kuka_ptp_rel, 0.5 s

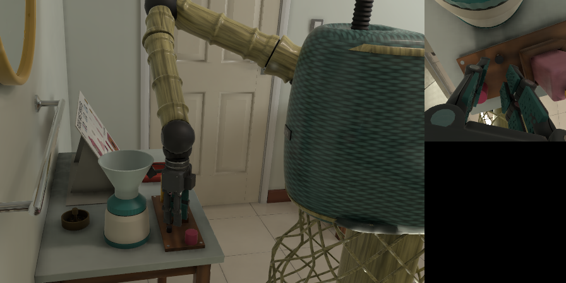R joints 113 17 51 127 -90 -52 129, 495 29 72, -1 -1 -100, -44 -90 1, 29. Torso joints 660. Camera 527 1056 678, -11 -93 -35, -99 9 6

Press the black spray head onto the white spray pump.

PTP_REL {A1 -2.71, A2 -1.00, A3 -1.80, A4 -1.13, A5 -3.71, A6 1.20, A7 1.76}
